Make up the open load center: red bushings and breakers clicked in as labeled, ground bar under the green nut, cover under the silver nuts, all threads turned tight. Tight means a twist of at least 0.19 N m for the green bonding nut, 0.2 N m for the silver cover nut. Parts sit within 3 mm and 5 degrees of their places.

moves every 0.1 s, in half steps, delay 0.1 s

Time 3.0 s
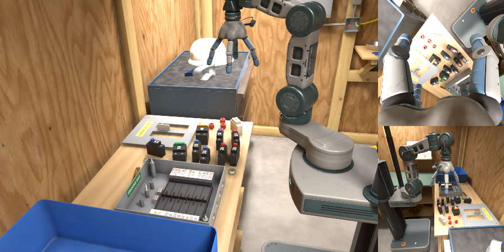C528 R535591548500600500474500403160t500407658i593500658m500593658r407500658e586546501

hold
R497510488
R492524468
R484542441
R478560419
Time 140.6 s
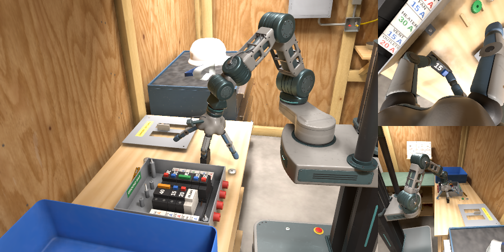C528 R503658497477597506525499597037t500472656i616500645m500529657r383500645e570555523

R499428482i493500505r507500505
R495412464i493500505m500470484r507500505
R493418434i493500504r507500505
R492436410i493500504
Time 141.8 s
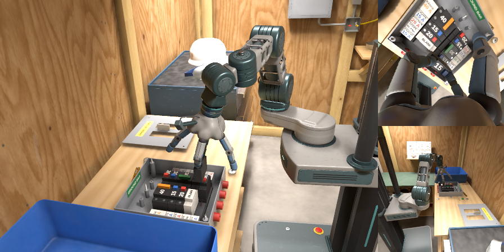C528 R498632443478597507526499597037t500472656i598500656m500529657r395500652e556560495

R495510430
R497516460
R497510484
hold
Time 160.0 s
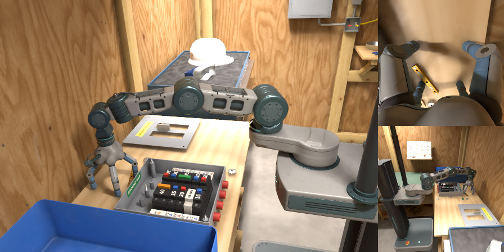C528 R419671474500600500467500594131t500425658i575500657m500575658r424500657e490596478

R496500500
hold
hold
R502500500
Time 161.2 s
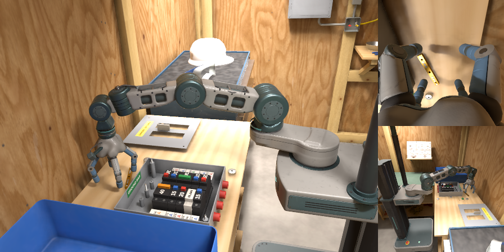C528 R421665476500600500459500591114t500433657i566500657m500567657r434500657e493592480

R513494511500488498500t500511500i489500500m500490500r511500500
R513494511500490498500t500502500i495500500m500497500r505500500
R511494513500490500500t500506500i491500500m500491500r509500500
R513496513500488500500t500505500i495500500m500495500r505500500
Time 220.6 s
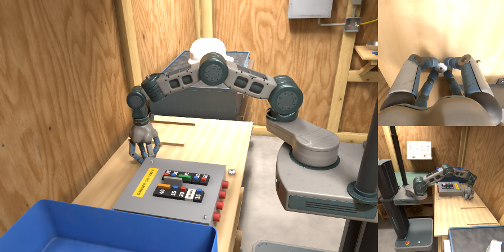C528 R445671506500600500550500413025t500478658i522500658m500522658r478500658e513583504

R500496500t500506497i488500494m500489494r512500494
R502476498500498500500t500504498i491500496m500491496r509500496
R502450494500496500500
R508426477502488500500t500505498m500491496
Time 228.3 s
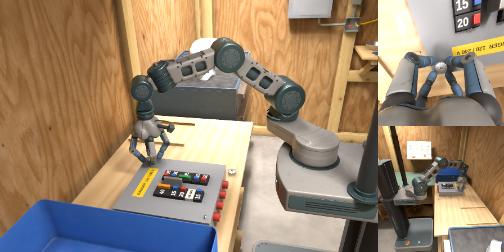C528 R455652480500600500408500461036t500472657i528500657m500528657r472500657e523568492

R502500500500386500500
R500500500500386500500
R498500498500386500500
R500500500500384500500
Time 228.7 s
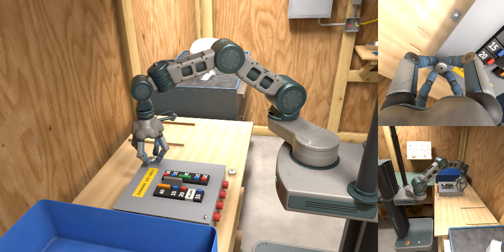C528 R455652480500600500470500405036t500472657i528500657m500528657r472500657e523569492

R502500502500384500500e504506502
R500500500500386500500
R500500500500386500500
R500500500500386500500
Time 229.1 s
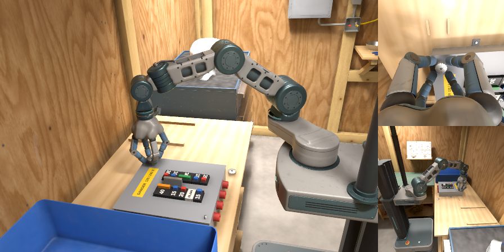C528 R455652480500600500553500415036t500472657i528500657m500528657r472500657e523570492

R500500500500388500500t500505500i495500500m500495500r506500500
R500500500500406500500t500511500i489500500m500489500r512500500e500506500
R500500500500434500500t500511500
R500500500500488502500t500500499i499500500m500499500r502500499
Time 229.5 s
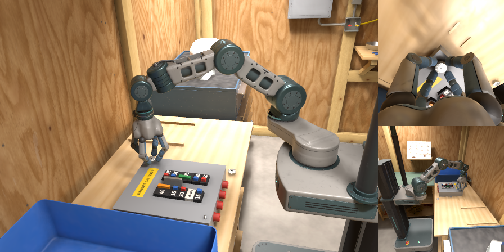C528 R454652480500600500598500479028t500477657i524500657m500524657r476500658e523570492

R500500500500544500500t500504496i492500494m500491494r510500493
R502502500500586500500t500510493i483500489m500482489r519500488
R500502502500608500500t500511494i481500489m500481489r520500488e502502502
R500500502500618500500t500511494i481500490m500481490r520500489
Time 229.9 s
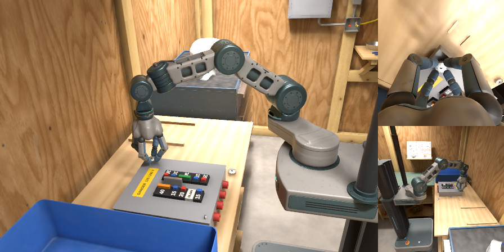C528 R455652480500600500591500458022t500479656i521500656m500521656r480500656e523569492

R500500502500620500500t500507497i487500494m500487494r515500493
R500502502500620500500t500501500i496500498m500496498r507500497
R500506502500620500500t500500501i496500498m500496498r505500498e500500500
R500506500500620500500i495500498m500495498r506500497
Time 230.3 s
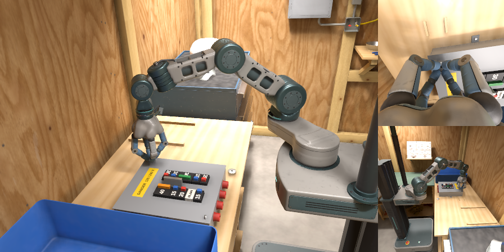C528 R455651480500600500525500403010t500485653i515500653m500515653r486500653e524568492

R500506500500618498500t500501500i493500497m500494497r508500496
R500506500500618498500t500502499i492500496m500493496e498506500
R500506500500620500500t500503499i491500496m500491496r510500495
R500506502500620500500i490500495m500490495r511500494
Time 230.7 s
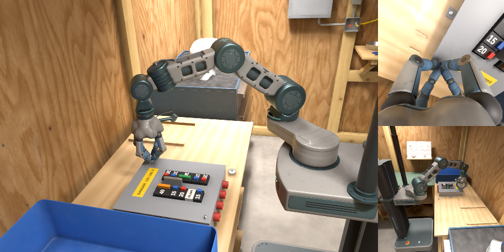C528 R455651480500600500441500419010t500485653i515500653m500515653r486500653e523569492

R500506500500618500500t500504498i489500494m500489494r512500493
R500506500500618500500t500505497i488500493m500488493r513500492
R500506500498620500500t500506497i487500493m500487493r514500492
R500506500498620500500e500504504
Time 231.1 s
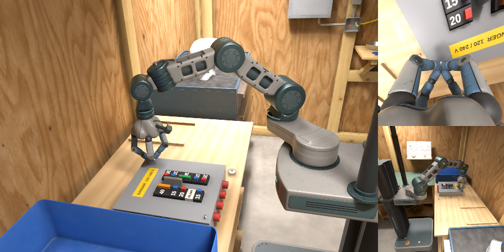C528 R455651480500600501400500495010t500485653i515500653m500515653r486500653e523568492

R500506500500618500500
R500506500500618500500
R500506500500620500500
R500506500500620500500e500502500
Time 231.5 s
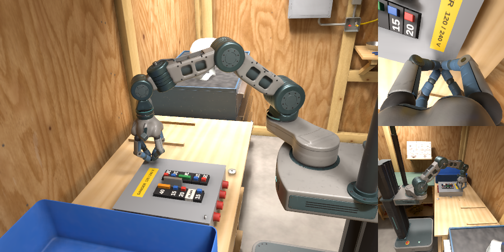C528 R455651480500600500434500575010t500485653i515500653m500515653r486500653e523567492

R498506500500618500500
R498506500500618500500
R498506500500620500500
R498506500500620502500e502500500
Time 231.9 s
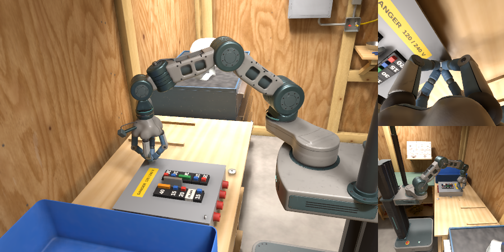C528 R455651480500600500516500599010t500485653i515500653m500515653r486500654e523567492

R500506502500616502500t500505497
R498506502500596500500t500501499i493500496m500493496r508500496
R498506502500572498500t500493502i504500501m500504501r496500501
R498506502500542500500t500487505i512500504m500512504r487500504
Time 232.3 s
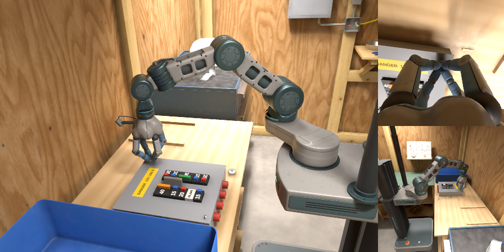C528 R455651480500600500583500555010t500485653i515500653m500515653r486500654e523566492

Rt500487505i514500505m500514505r485500505
R500506500t500491503i514500505m500516505r484500505
Rt500497500i506500501m500508502r483500505
R502506496502494500500m500502500r482500505
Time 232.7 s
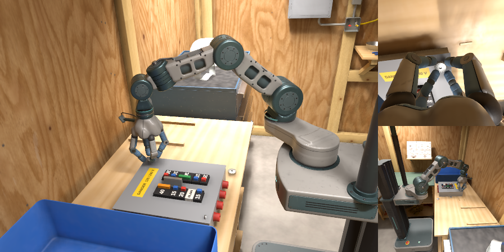C528 R454651480500600500592500538035t500472658i527500657m500526657r482500654e523566492

R500502498502472500500i499500500r494500502
R502498500500442500500r502500500
R500498500500412500500m500499500r505500499e502504502
R500500500500392500500r505500499
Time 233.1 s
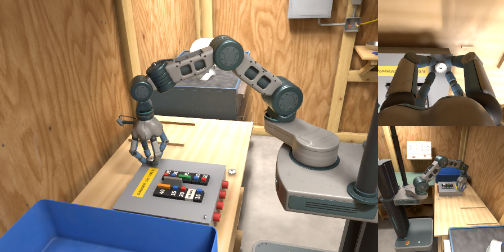C528 R455652480500600500582500557038t500472657i528500658m500529657r467500659e523566491

R500502500500384500500
R500502500500382500500e500508502
R500500500500380500500
R500498500500380498500
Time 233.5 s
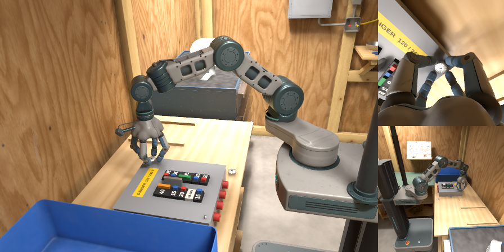C528 R454652480500600500512500599037t500472657i528500658m500528658r472500658e523567492

R500500500500382498500
R500502500500382500500e502506502
R500500502500382500500
R500498502500382500500
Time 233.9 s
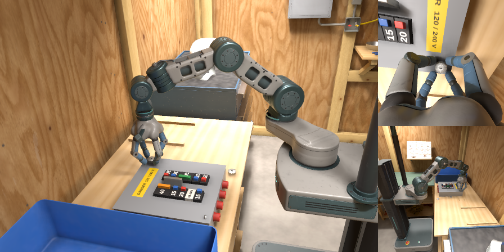C528 R455652480500600500430500572037t500472657i528500658m500528658r472500658e523568492

R498500498500380500500
R500500498500380500500e500506500
R502500500500382500500
R500500500500382500500
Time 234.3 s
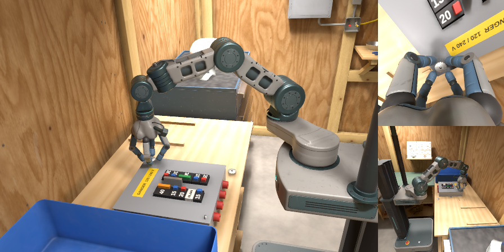C528 R454652480500600500400500491037t500472657i528500658m500528658r472500658e523568492

R500500500500380500500
R500500500502380500500e498508498
R500500500502382500500
R500500500500382500500
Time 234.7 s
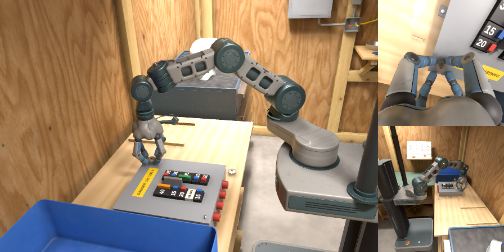C528 R454652480500600500445500417037t500472657i528500658m500528658r472500658e523569492

R500500500500380498500
R500500500500382500500e498504500
R500500500500382500500
R502500502500382500500
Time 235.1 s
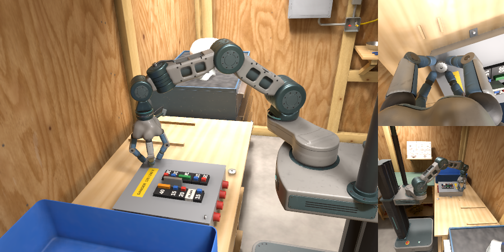C528 R454652480500600500530500405037t500472657i528500658m500528658r472500658e523569492

R500500500500380500500e500504500
R500500500500384500500t500505501i493500500m500494500r507500500
R500500500500404500500t500511501i488500500m500488500r513500500
R500500500500432502500t500511500m500488500
